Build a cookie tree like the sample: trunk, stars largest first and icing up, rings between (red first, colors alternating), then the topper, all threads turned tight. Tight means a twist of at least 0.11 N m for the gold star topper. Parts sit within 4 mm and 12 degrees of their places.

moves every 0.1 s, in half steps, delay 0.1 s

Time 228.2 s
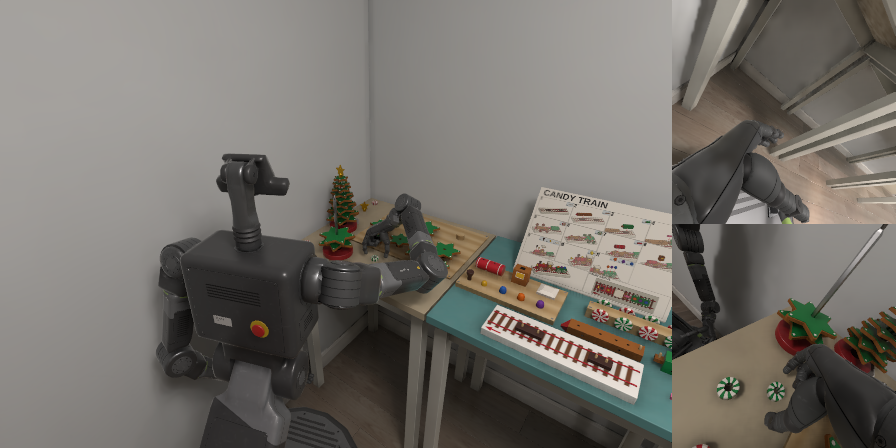C529 R528697543493598483408500538039t515509625i515582626m506544574r490540566l478539560e559667471 L456793476585522453461467414096t515512623i521394624m504394625r487393622l472396602e370716445

R497516499t500508500i500488500e502500495
Rt500509500i500487500
R500498500t500509500i500493500
R500484500t500511499i500493499
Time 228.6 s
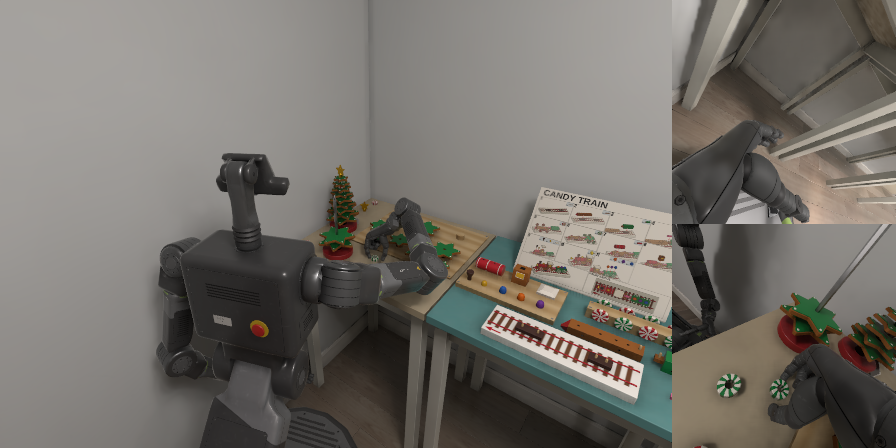C529 R528700543493598484408500538021t515519625i515568626m506544574r490540566l478539560e559667470 L456793476585522453461467414096t515512623i521394624m504394625r487393622l472396602e371716445

R498468501t500501499
R493440503502506499500t500505498i501490498m500500499r500500499l501500499
R487414506502514499500t501510497i502486496m500500497r500500497l501500497
R478394510500524500500t501515497i502485496
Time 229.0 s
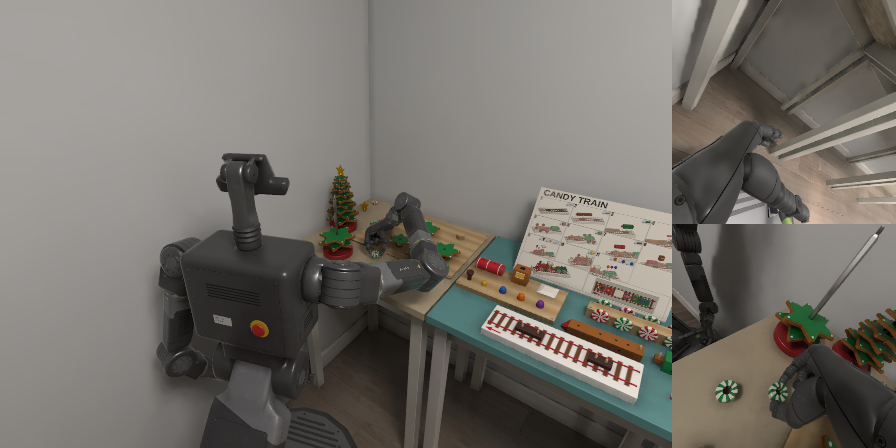C529 R527692544493599484409500540015t515523624i515563625m507544573r490540565l479539559e559665471 L456793476585522453461467414096t515512623i521394624m504394625r487393622l472396602e371716445

R469388514498532501500i502487496m500500497r500500497l501500497
R464386518500538500500m500500497r500500497l501500497
R462388519500540500500i502487496m500500497
R460390517500540500500t502514497m500500497r500500497l500500498
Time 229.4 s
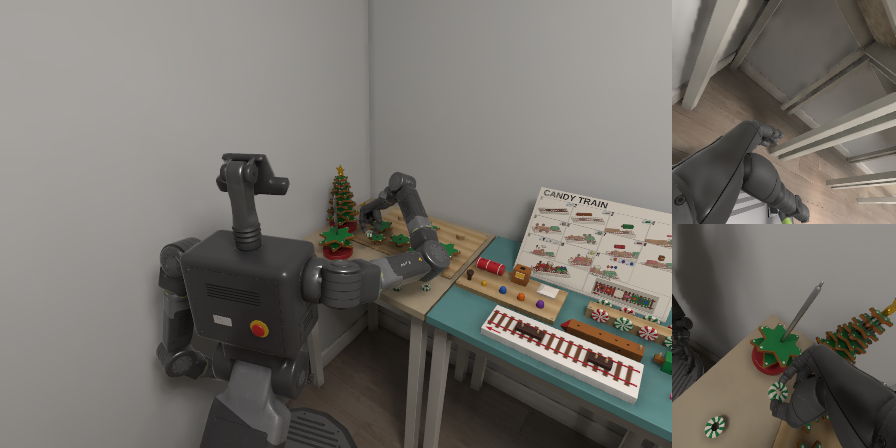C529 R521671546490599486420500559014t515524624i515563625m507544569r490540561l480539555e560658473 L456793476585522453461467414096t515512623i521394624m504394625r487393622l472396602e371716445

R455392517500540500500m500500497l500500498e493444525
R450394520500540500500m500500497r500501497e488440527
R444394522501540502500e481436532
R436404523501540502500m500500497l500501499
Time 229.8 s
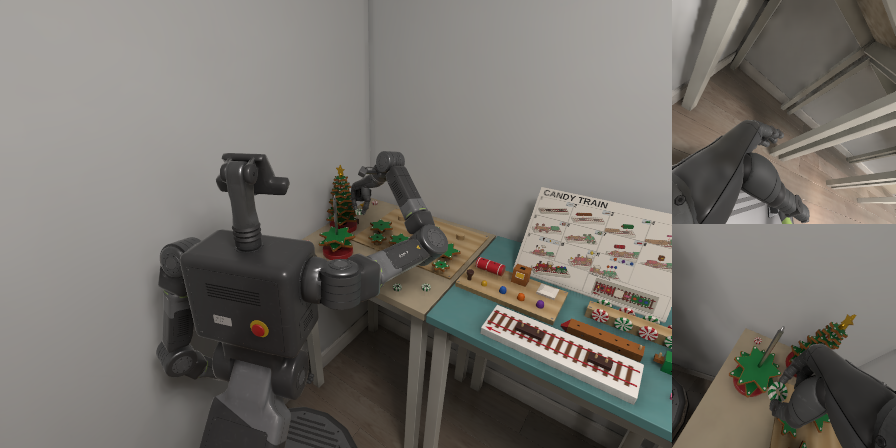C529 R511648551486598490441500581014t515524624i515563625m507544565r491541558l479539553e558645480 L456793476585522453461467414096t515512623i521394624m504394625r487393622l472396602e371715445

R426414525500540500500
R421436528500536500500m500501498r499501499l500501499
R424460526500528500500
R445490519500518500500
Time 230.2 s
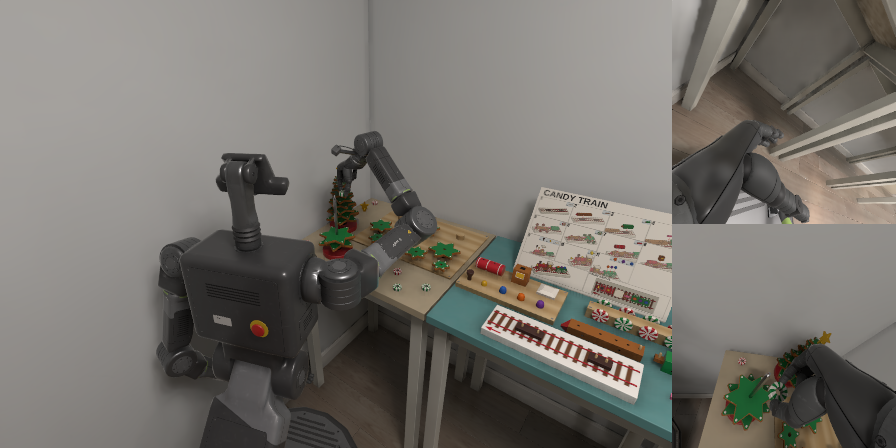C529 R498635556484598493460500592015t515524624i515563625m507544563r490541557l479540552e552636486 L456793476586522453461467414096t515512623i521394624m504394625r487393622l472396602e371716445

R470506511500510500500r500501499l500501499
R491512504
R498506501
hold
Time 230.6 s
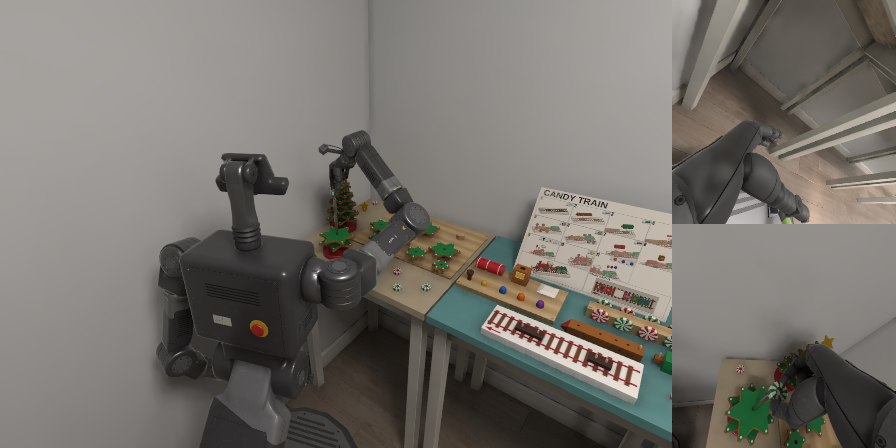C529 R493636558483598494466500594015t515524624i515563625m507545563r490542556l478541551e548635489 L456793476585522453461467414096t515512623i521394624m504394625r487393622l472396602e371716445

hold
R498500505t501512497i502488496r500501500l500501500
R497502508t501510498i502490497
R497510508t501508499i501492498
R499516503i501493498
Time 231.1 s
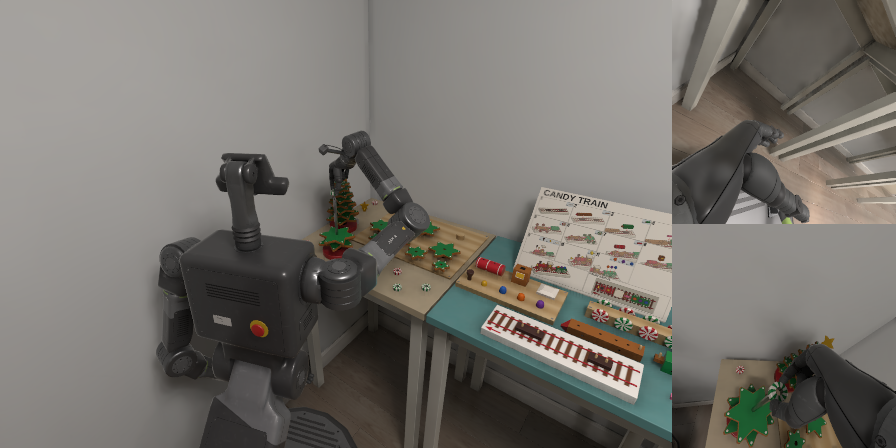C529 R492636559483598494466500594015t515524624i515563625m507545563r490543556l478542551e548635489 L456793476585522453461467414096t515512623i521394624m504394625r487393622l472396602e371716445

R500522500t501507499
R502524499i501494499m500500501
R500526500t501506499r500500501l501499501
R500524500t500506499m500500502
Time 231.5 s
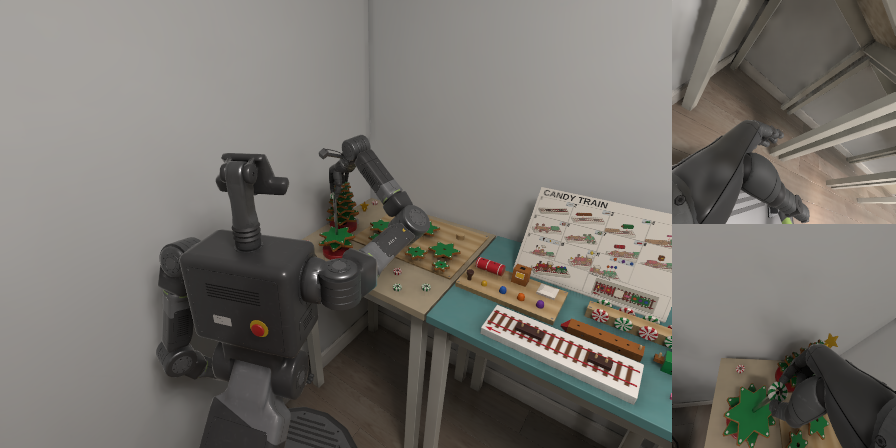C529 R492640559483598494466500594016t516523625i515563625m507545563r490543556l478542551e548638489 L456793476585522453461467414096t515512623i521394624m504394625r487393622l472396602e371716445

R500520500498500505500r500499501
R502514499496500511500t500505499i500494498l500500501
R504512500494502520500r500499501
R505514502491502526500m500500501
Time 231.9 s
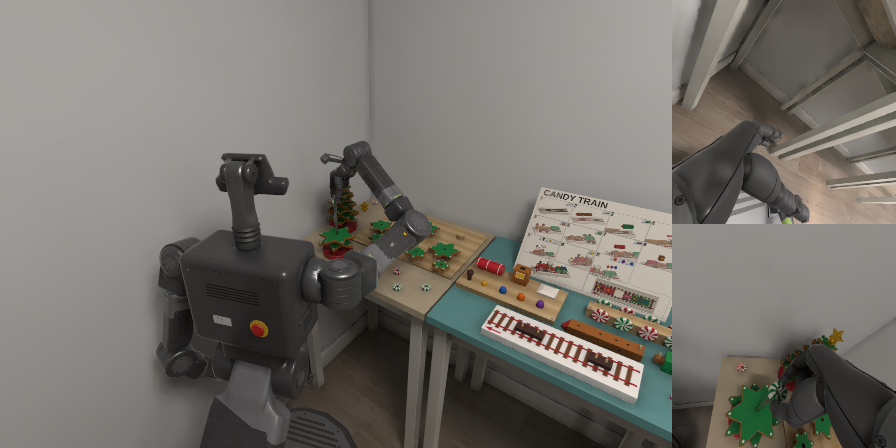C529 R492644559480598493466500594016t515523625i515563626m507545564r490542557l478541552e549641488 L456793476585522453461467414096t515512623i521394624m504394625r487393622l472396602e371716445

R505512502490500526500
R504512500491500524500
R503522501496500515500
R500536500499500507500
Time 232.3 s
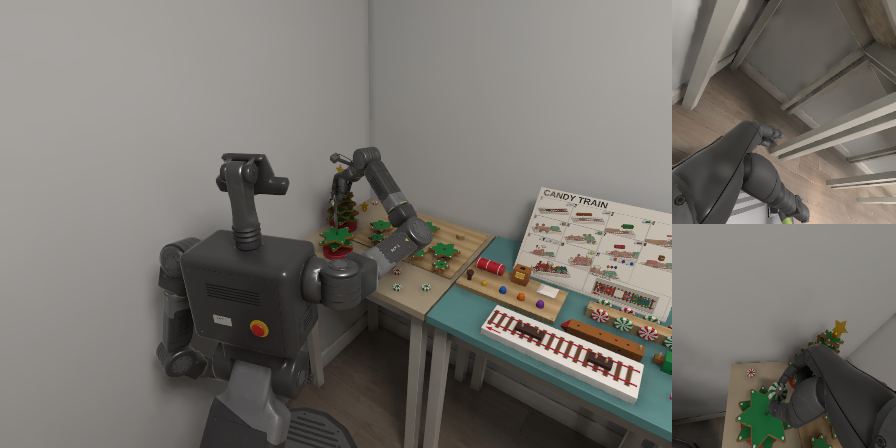C529 R493647559463592487467500594016t515523624i515563625m507545565r490542558l478541553e551648486 L456793476585522453461467414096t515512623i521394624m504394625r487393622l472396602e371716445

R500562500
R499584498
R500600500e511552476
R500598500
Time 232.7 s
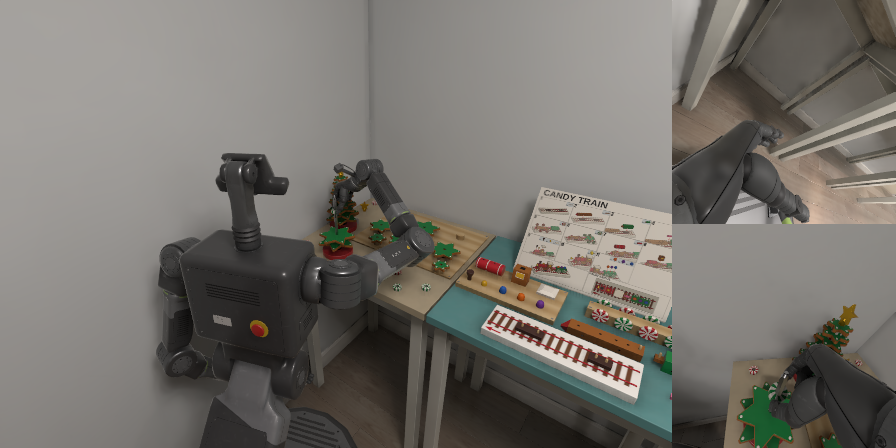C529 R493658559462591487467500594016t515523624i515563625m507545565r490542558l478541553e551655484 L456793476585522453461467414096t515512623i521394624m504394625r487393622l472396602e371716445

R500586500
R499570498
R500546500
R500528500
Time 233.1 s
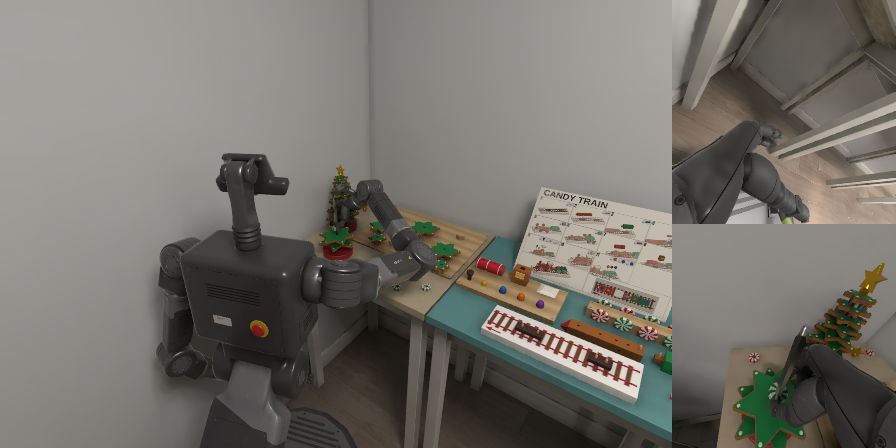C529 R493675559461591487467500594016t515523624i515563625m507545565r490542558l478541553e553663480 L456793476585522453461467414096t515512623i521394624m504394625r487393622l472396602e371716445

R500510500
hold
hold
R498502501t500505499i500497499
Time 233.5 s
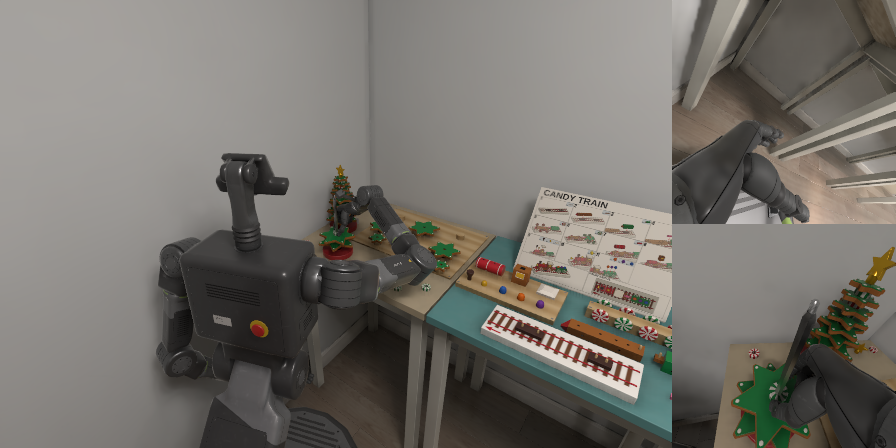C529 R493679559462591487467500594016t515523624i515563625m507545565r490542558l478541553e553665479 L456793476585522453461467414096t515512623i521394624m504394625r487393622l472396602e371716445

Rt500502500i500499500
Rt500499500i500501500
R500498500t500498500i500501500
R500484500t500498500i500502500
R502472499t500497500i500502500
R510464502500504500500t500495500i500507500m500500501r500500501l500500501
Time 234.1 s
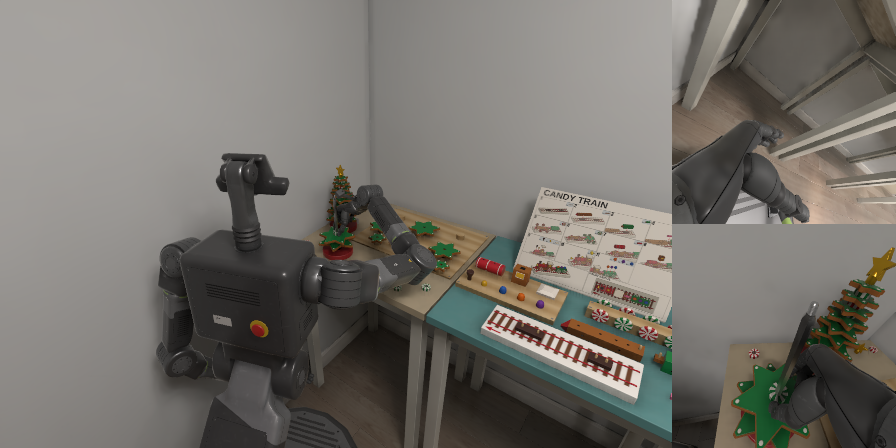C529 R493678559462591487467500594019t515521625i515565625m507545565r490542558l478541553e553665479 L456793476585522453461467414096t515512623i521394624m504394625r487393622l472396602e371716445

R522470506500512500500t500490500i500513500m500500502r500498503
R548478510500524500500t500486500i500517500m500497505r500497504l501497503
R567488514500532500500t500484500i500519500m499499507l501498504
R584496518500540500500t500483500i500518500r500500502l500499502
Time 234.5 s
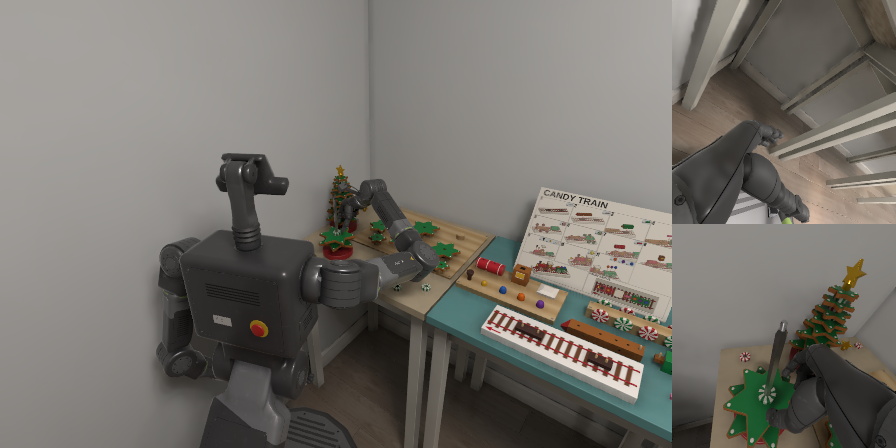C529 R499673561460591491477500597038t515509625i515581626m507543569r490539562l479539555e554662478 L456793476586522453461467414096t515512623i521394624m504394625r487393622l472396602e371716445

R587502519500542500500t500483499i500518500r500500502l500500502
R592504521500542500500t500487499i500513499m500500502l500500502
R595506524500542500500t500495499r500500502
R598508525500542500500l501500502e521490478
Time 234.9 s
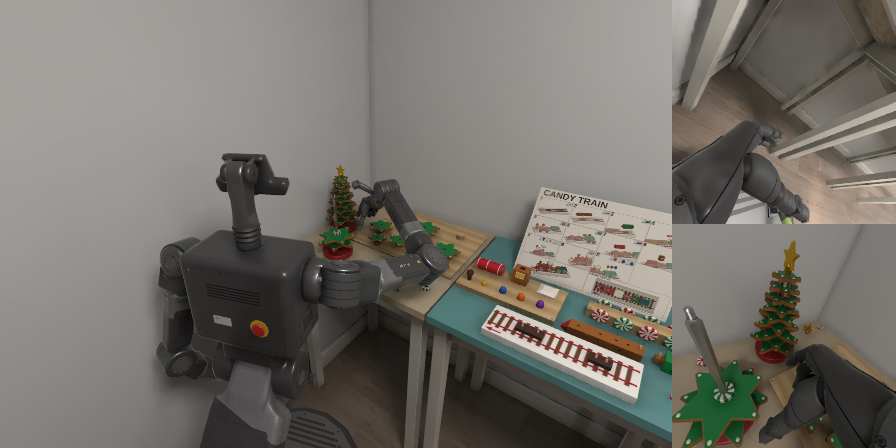C529 R519673566459591503508500600069t515489623i515603625m506543574r490539564l478539558e560661472 L456793476585522453461467414096t515512623i521394624m504394625r487393622l472396602e371716445

R600510524500542500500r500501501
R597508523499542498500r500501501
R597510523499542498500
R594512525501542497500
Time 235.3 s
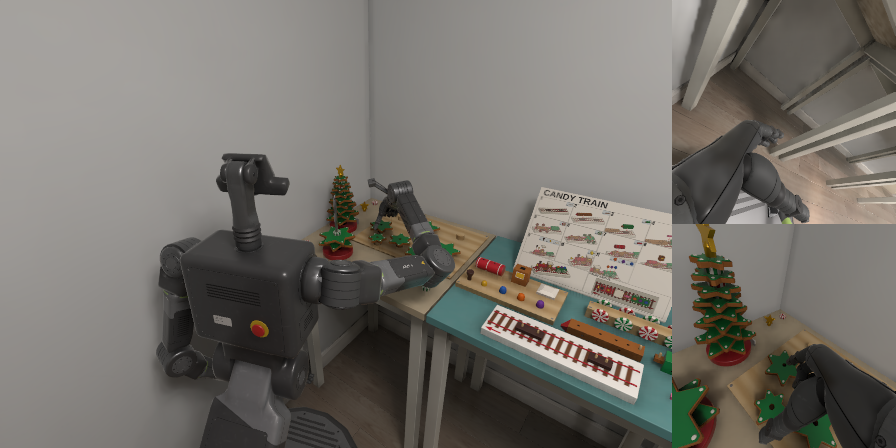C529 R539676571462591514536501593068t515490624i515603625m506543574r490540566l479539559e563660469 L456793476585522453461467414096t515512623i521394624m504394625r487393622l472396602e371716445

R591514524502542499500
R586514524500544500500
R584514523500544500500
R577514521501542497500
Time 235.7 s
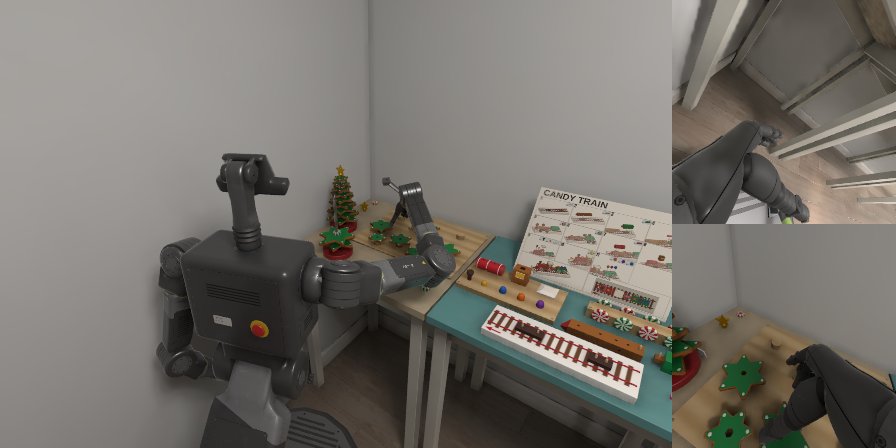C529 R554678575466591523558501581068t515490624i515603625m506543574r490540566l479539559e563660469 L456793476585522453461467414096t515512623i521394624m504394625r487393622l472396602e371716445

R574514520501542497500
R572514519499542498500
R569514518500542500500
R566518517500542500500
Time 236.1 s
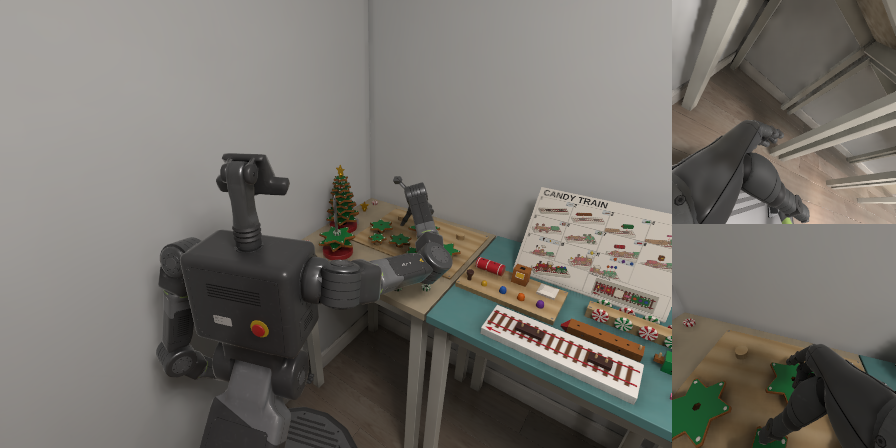C529 R570681579474591532579501562068t515490624i515603625m506543574r490540566l479539559e561659471 L456793476585522453461467414096t515512623i521394624m504394625r487393622l472396602e371716445

R559520516501538497500
R542522512499528498500
R526520509499518498500e490494513
R512514503500510500500
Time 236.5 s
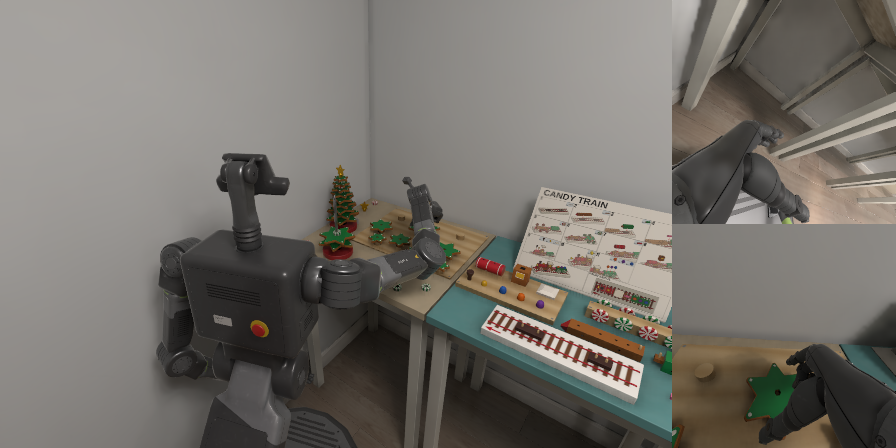C529 R581686582483591536591501542068t515490624i515603625m506543574r490540566l479539559e558658477 L456793476585522453461467414096t515512623i521394624m504394625r487393622l472396602e371716445

R503504501
hold
hold
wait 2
R496496502
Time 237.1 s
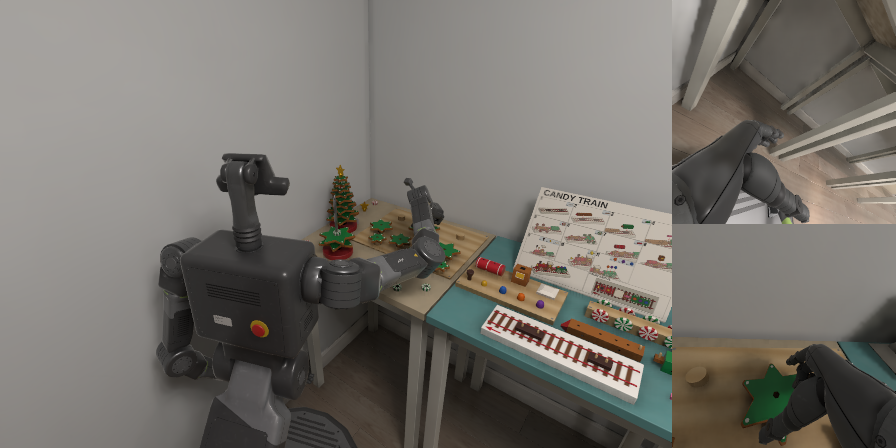C529 R582687582483591537592500540068t515490624i515603625m506543574r490540566l479539559e558658477 L456793476585522453461467414096t515512623i521394624m504394625r487393622l472396602e370716445

hold
hold
R497498499
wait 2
R498508501
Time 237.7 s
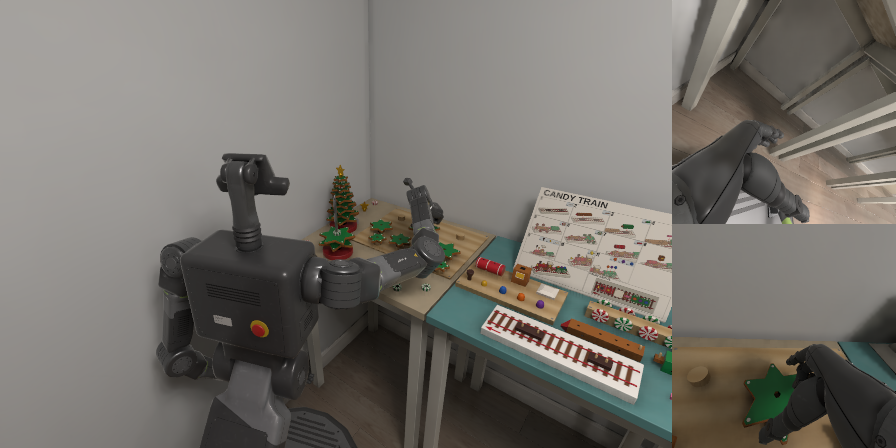C529 R582687583483591537592500540068t515490624i515603625m506543574r490540566l479539559e557658477 L456793476585522453461467414096t515512623i521394624m504394625r487393622l472396602e370716445

R498520501
R498532501
R498532501
R498524501
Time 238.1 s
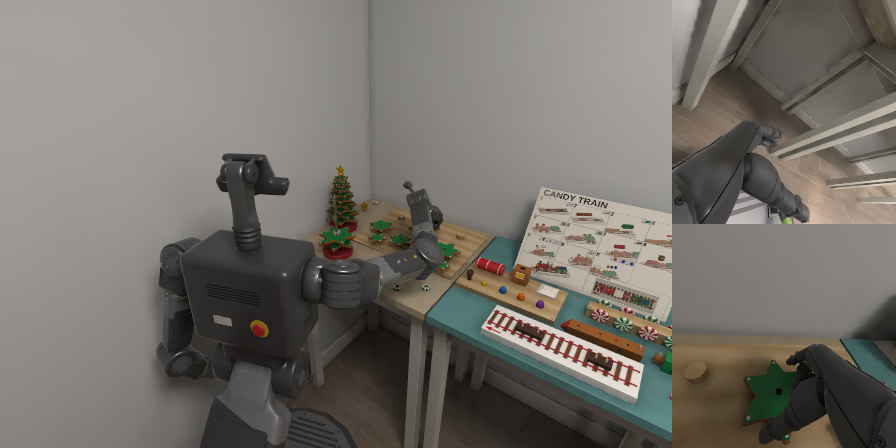C529 R581693583483591537592501540068t515490624i515603625m506543574r490540566l479539559e557660477 L456793476585522453461467414096t515512623i521394624m504394625r487393622l472396602e370716445

R498514501
hold
hold
hold
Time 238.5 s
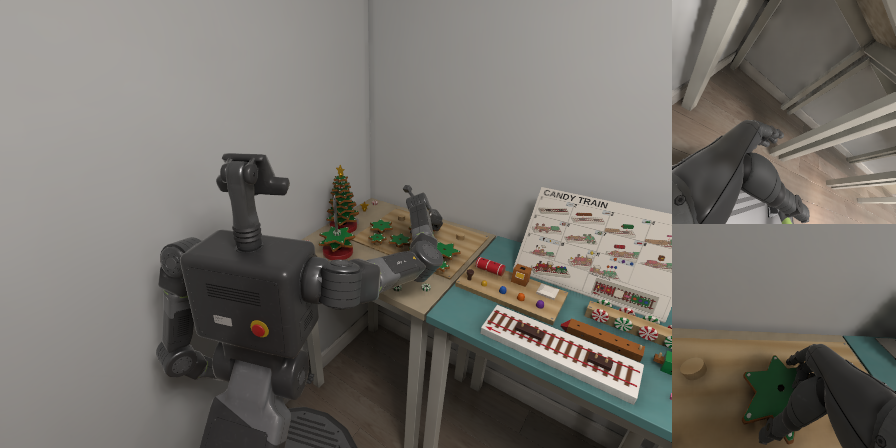C529 R581695583483591537592500540068t515490624i515603625m506543574r490540566l479539559e556661477 L456793476585522453461467414096t515512623i521394624m504394625r487393622l472396602e370716445

Rt500505501i500497501
Rt500511501i500492501
Rt500513501i500488501
Rt500511500i500489500
Rt500499500i500501500
Rt500507501i500494502m500500498r500500499l500500499
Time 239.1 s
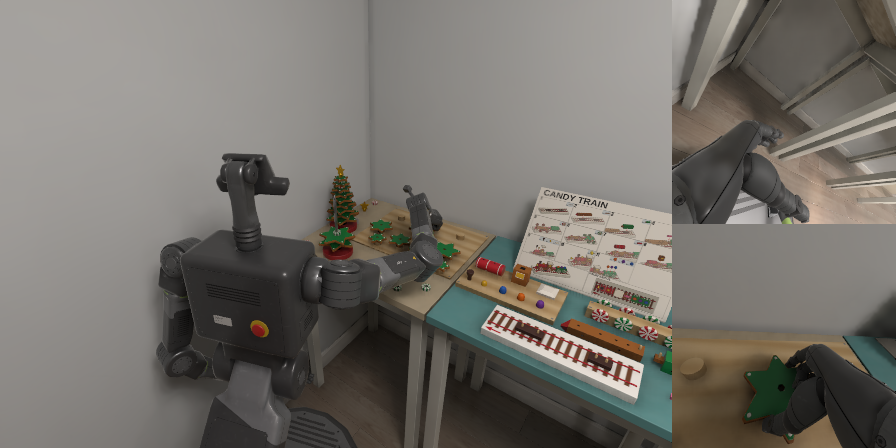C529 R581695583483591537592501540053t516501625i515593626m506543574r490540566l479539559e556661477 L456793476585522453461467414096t515512623i521394624m504394625r487393622l472396602e370716445

Rt500516501i501485502m500500497r500500497l500500497
Rt500521501i501479501m500500497
Rm500500497r500500497l501500497
Rt501520500i501480500m500500497r500500497l501501498
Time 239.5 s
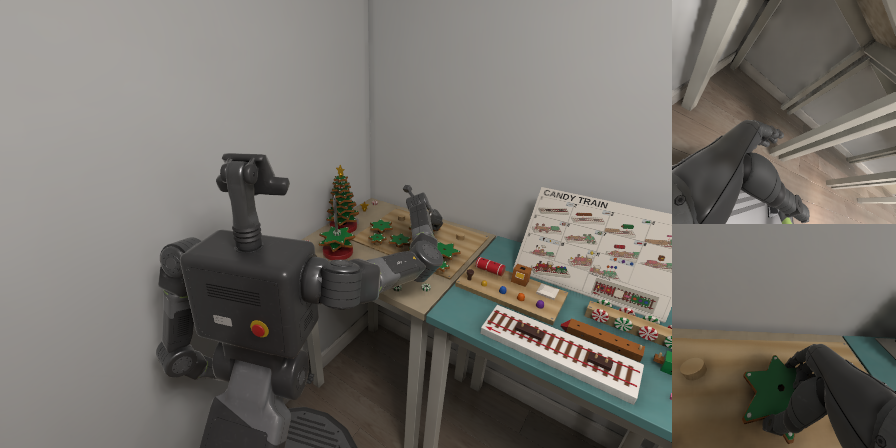C529 R581695583483591537592500540051t515502625i515592627m506543571r491540563l479539557e556661477 L456793476585522453461467414096t515512623i521394624m504394625r487393622l472396602e370716445

R497496499m500500497l501501498
R497484499m500500497r500500497l500500498
R497468499
R490444498502494499500m500500497r499501497l500500498
